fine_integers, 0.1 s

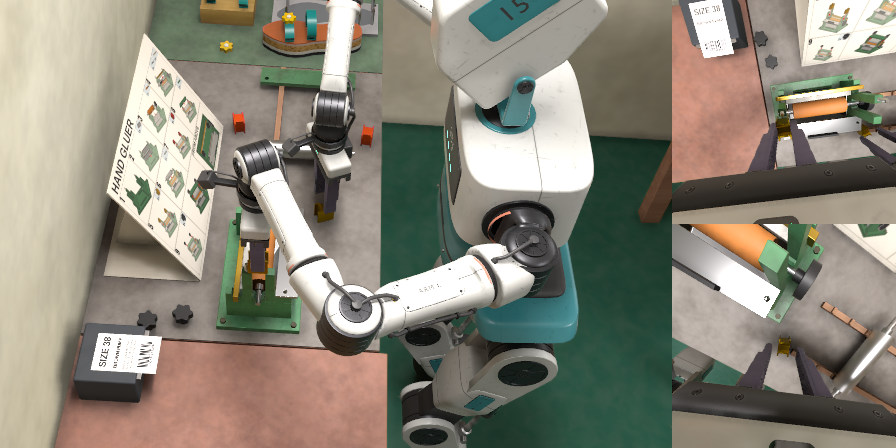R 353 -130 65, 0 0 -100, 36 -93 0, 44. L 475 122 197, 0 0 -100, -3 -100 0, 23. Base. Camera 407 1136 1616, -4 -61 -79, -100 -1 5
35311,-13026,6541,30849,5731,-34,4428,47499,12233,19653,-31375,421,-22,2324,0,0,0

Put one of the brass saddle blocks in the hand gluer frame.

35272,-13011,6547,30849,5732,-33,4428,47488,12332,19454,-31376,408,-33,14,-1,7,1
